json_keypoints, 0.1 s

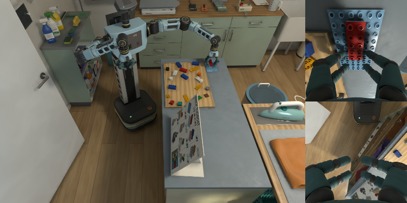R 415 -178 1146, 0 0 -100, 0 100 0, 19, tips 19 -18 109, 19 17 109, -19 17 109, -19 -17 109. L 466 602 890, 17 -11 -98, 52 86 -1, 44, tips 18 30 131, 19 -30 131, -19 -25 130, -19 26 130. Base. Camera 1472 -560 2037, -58 32 -75, 50 86 -3
{"right": {"points": [414.8, -178.1, 1265.6, 414.5, -197.4, 1145.6, 414.5, -158.7, 1145.6], "thumb": [18.6, -18.0, 108.7], "index": [18.6, 17.0, 108.9], "middle": [-18.6, 17.3, 109.2], "ring": [-18.6, -17.4, 109.2]}, "left": {"points": [445.8, 615.2, 1007.5, 482.6, 628.9, 889.8, 449.8, 574.3, 890.4], "thumb": [18.4, 29.7, 130.7], "index": [18.6, -30.2, 130.7], "middle": [-18.6, -25.3, 130.4], "ring": [-18.6, 25.6, 130.2]}, "base": [0.0, 0.0, 0.000]}

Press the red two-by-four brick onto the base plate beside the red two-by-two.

{"right": {"points": [414.9, -178.2, 1265.5, 414.5, -197.5, 1145.4, 414.5, -158.5, 1145.5], "thumb": [18.6, -18.1, 108.8], "index": [18.6, 17.2, 109.0], "middle": [-18.6, 17.4, 109.1], "ring": [-18.6, -17.5, 109.1]}, "left": {"points": [444.7, 611.7, 1027.2, 481.2, 623.4, 909.6, 448.2, 572.7, 909.9], "thumb": [18.4, 28.1, 130.7], "index": [18.6, -28.4, 130.7], "middle": [-18.6, -28.0, 131.0], "ring": [-18.6, 27.2, 130.4]}, "base": [0.1, -0.1, 0.000]}
